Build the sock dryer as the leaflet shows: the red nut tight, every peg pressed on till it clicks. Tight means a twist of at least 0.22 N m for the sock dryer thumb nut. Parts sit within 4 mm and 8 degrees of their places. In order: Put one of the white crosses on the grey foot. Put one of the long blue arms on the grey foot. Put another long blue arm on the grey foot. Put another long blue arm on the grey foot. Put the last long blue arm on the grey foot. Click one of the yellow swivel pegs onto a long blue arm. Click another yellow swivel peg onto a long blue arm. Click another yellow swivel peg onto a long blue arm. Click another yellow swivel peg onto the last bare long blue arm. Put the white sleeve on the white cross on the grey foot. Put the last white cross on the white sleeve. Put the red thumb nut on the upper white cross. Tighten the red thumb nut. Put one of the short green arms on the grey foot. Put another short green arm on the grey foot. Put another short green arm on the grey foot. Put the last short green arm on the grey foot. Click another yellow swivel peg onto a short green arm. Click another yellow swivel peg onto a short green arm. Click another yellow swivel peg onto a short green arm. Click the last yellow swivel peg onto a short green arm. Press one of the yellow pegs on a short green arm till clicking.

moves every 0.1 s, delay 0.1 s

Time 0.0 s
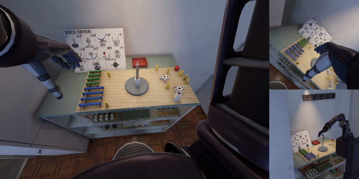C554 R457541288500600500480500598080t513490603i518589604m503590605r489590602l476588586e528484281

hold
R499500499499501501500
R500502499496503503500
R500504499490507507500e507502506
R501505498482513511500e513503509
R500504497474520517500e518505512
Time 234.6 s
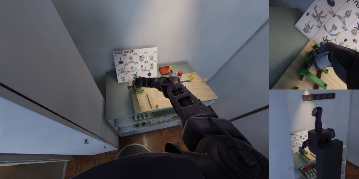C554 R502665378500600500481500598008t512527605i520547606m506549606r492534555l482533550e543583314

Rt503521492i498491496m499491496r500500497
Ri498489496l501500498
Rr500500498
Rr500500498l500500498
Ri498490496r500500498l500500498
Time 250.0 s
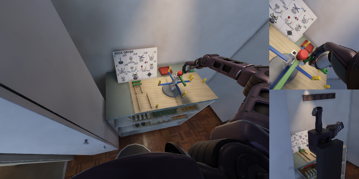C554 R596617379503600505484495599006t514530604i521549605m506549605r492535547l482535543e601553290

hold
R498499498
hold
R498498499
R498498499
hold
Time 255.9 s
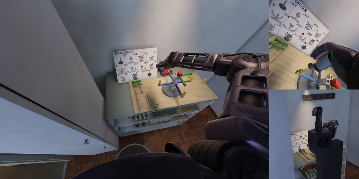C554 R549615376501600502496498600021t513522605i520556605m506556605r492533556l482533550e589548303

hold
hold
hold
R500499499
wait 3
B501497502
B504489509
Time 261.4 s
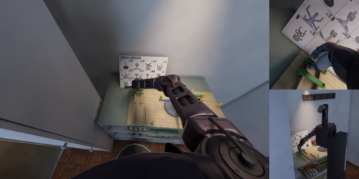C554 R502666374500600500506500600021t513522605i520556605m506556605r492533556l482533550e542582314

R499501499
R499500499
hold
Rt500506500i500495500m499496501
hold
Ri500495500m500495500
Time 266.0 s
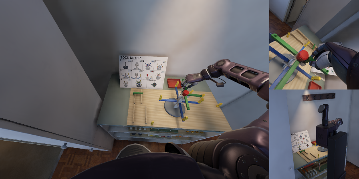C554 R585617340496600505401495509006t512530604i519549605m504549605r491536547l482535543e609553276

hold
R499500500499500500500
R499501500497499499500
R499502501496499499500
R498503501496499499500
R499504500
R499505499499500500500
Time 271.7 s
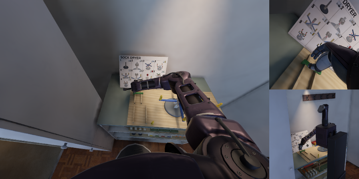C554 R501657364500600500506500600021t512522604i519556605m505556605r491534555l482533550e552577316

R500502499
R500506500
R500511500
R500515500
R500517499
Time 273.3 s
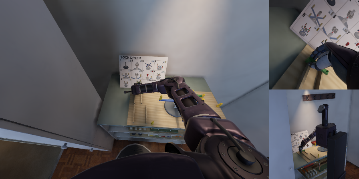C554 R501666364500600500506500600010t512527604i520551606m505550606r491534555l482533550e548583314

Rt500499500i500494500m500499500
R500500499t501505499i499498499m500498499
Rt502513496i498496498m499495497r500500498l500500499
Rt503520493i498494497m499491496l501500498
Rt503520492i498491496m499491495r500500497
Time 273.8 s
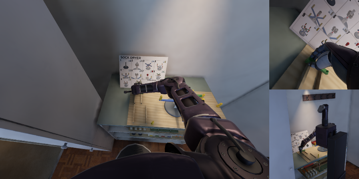C554 R501666365500600500506500600007t513529604i519549606m505549605r491534554l482533549e549583314

Ri499490496m500490495l501500498
R499499499t502518493r500500498l500500498
R499495499r500500498l500500498
R499488499t501519493r500500498l500500498
R499479499
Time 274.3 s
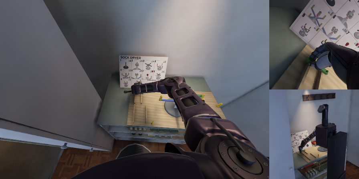C554 R501665364500600500506500600007t513529604i521548605m506548605r492534551l482533546e549582314

R499471499r500501498l500501498e509479507
R499467499
R500467499
R499474498r500501498l500501499
R499482499
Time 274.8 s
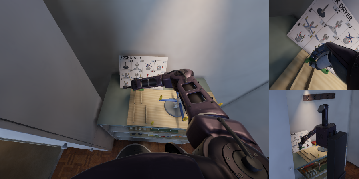C554 R501650364500600500506500600006t512529604i521548605m506548605r492535548l482535543e554573317

R499491499
hold
hold
hold
B499498501
B496491505
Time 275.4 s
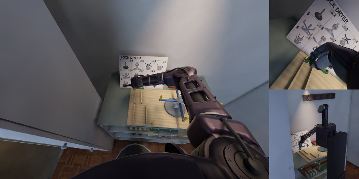C554 R502648364500600500506500600006t512529604i521548605m506548605r492535547l482535543e555571317

B492480511
B488469516
R504499498500500500500 B484460521
Rt503519492r500501500 B481452526
B479445529
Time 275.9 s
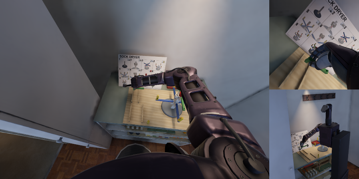C554 R502648364500600500506500600006t512529604i521548605m506548605r492535547l482535543e555571317

B477440532
B476439533
B476437534
B477439532
B478442530
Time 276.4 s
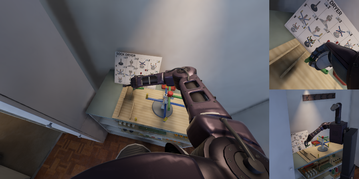C554 R501648365500600500506500600006t513529604i521548605m506548605r492536547l482535543e552571317

B479447528
B482455524
B486464519
B490474514
B493484509
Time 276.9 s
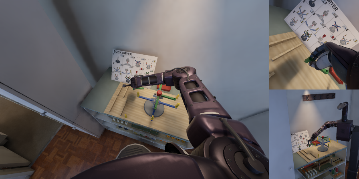C554 R500648364500600500506500600006t513529604i521548605m506548605r492536547l482535543e553571317

hold
hold
hold
hold
hold
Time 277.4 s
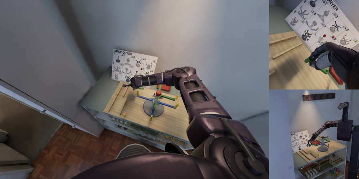C554 R502648364500600500506500600006t513529604i521548605m506548605r492536547l482535543e555571317

hold
hold
hold
R499498498499498500500
R501495497498495500500
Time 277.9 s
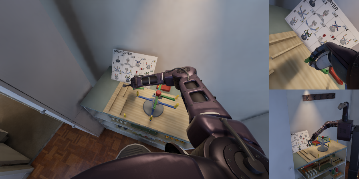C554 R501648364500600500505500600006t513529604i521548605m506548605r492536547l482535543e555571317

R504491496496490500500
R506488494494485499500
R507483492492479498500
R508479490490474497500
R509476489489470497500e517470499
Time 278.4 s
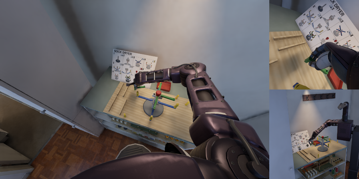C554 R505641361505599487472514595006t513529604i521548605m506548605r492536547l482535543e562564316

R509475488490467496500e512470500
R509475488492466495500
R510475487493466495500
R510476486495466495500
R510479485497466496500
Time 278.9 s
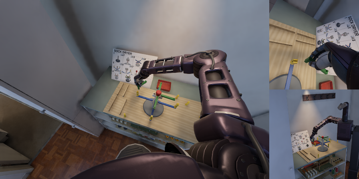C554 R511629355521596483431526567006t513529604i521548605m506548605r492536547l482535543e569551315

R511481485499465497500
R511483485500465499500
R512486484500465500500e517497491
R512488484500465502500e517500491
R512488485501466503500e517501490
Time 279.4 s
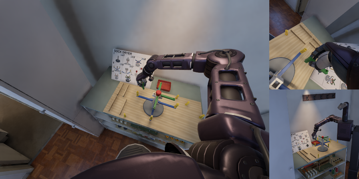C554 R517622349528596499405527516006t513529604i521548605m506548605r492536547l482535543e577550311

R512489485501466504500e516504490
R513488485500465505500e514504492
R513489486499465506500e512505492
R513489486498466507500e509505494
R513490486497466507500e506504496
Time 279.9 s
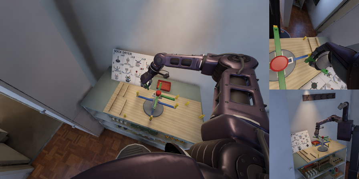C554 R523617343515598512410518460006t513529604i521548605m506548605r492536547l482535543e584552307

R513492487495466507500e501504499
R512495487494466507500e496498503
R511499488494467506500
R510502489494469506500
R509504491494474504500
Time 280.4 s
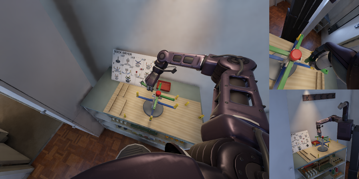C554 R529616337497600506445503417006t513529604i521548605m506548605r492536547l482535543e582554308

R507504492495479503500
R504502495497486501500e483474509
R502502496498492501500e486481507
R501501498499496500500
hold
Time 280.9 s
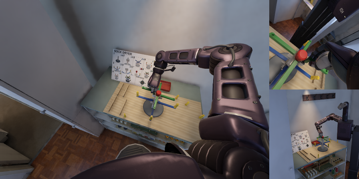C554 R531617334493600499465496406006t513529604i521548605m506548605r492536547l482535543e576544312

hold
hold
hold
hold
R499499499500501499500
R500500499500502498500
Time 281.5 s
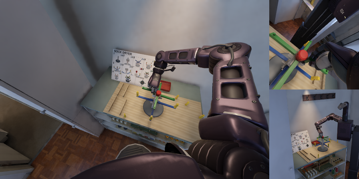C554 R531617334494600499465497407006t513529604i521548605m506548605r492536547l482535543e575545312

R500501499500503497500
R500502499500503498500
R499503499500502498500
R499504499
R499505499
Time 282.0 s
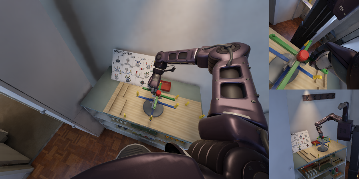C554 R532618334497600499461498408006t513529604i521548605m506548605r492536547l482535543e575545312

R499506499
R499506498
R499506498
R499505499
R499505499
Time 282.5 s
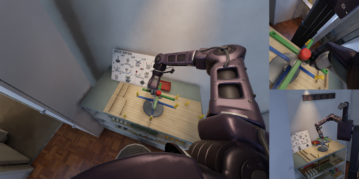C554 R532622334497600499461498408006t513529604i521548605m506548605r492536547l482535543e574547313

R499505499
R499505498
R499503499
R499502499
hold
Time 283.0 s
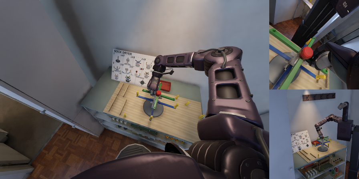C554 R532624335497600498462498408006t513529604i521548605m506548605r492536547l482535543e574548313

hold
Rt502515495i498494498m499493497
Rt501505498i499498499m499497499
Rt500499500i500501500m500501500
Rt500497500i501503500m500503500
Rt500495500i501505500m501505500
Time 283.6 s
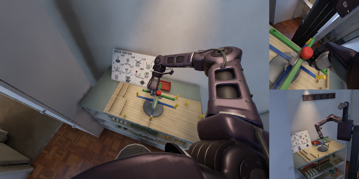C554 R532624335497600499462498408010t513527604i521550605m506550605r492536547l482535543e574548313

Rt500494500i500507500m500507500r500500501l500500501
Rt500497500i499505500m499505500r500498505l500498504
Rm499502500r500499504l500499503
Rm499500500
Rr500500502l501499503
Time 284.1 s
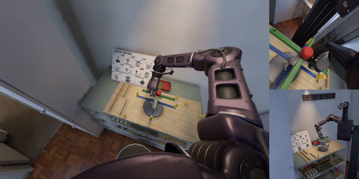C554 R532624335497600499462498408021t513522604i520556605m506556605r492535551l481534546e574548313

R499498499500501500500
R498493498
R495488498500501500500r500500502l500500501
R486483497500504500500l500500501e497488501
R475480495500507500500
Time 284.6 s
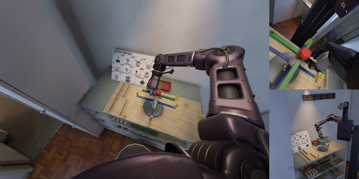C554 R530620334497600499459497409021t513522604i520556605m505556605r492535554l482533549e574546313

R460480494501511499500r500499501
R449485493500514499500
R442491492500516499500e482502508
R440496492500517500500e482509508
R445500492500516500500
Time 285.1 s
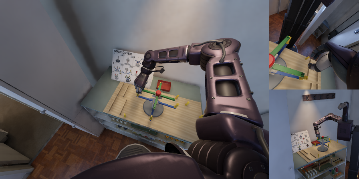C554 R506614331499600500439499421021t513522604i520556605m505556605r492534555l482532550e566544316

R452502493500515501500
R465503494501511501500
R478502496501506501500
R489502497500503500500
hold
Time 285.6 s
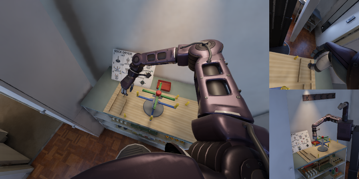C554 R491615329499600500427499432021t513522604i520556605m505556605r492534555l482532550e559546318

hold
hold
B500499500
B496492500
B488480501
B480466501
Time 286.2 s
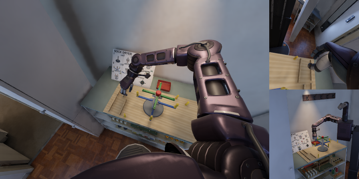C554 R491615329499600500427499432021t513522604i520556605m505556605r492534555l482532550e563546317

B474455501
B472450501
B473452501
B476458501
B482468501
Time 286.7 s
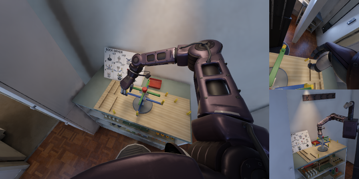C554 R490615329498600500427499432021t513522604i520556605m505556605r492534555l482532550e559546318

B491484501
hold
hold
hold
hold
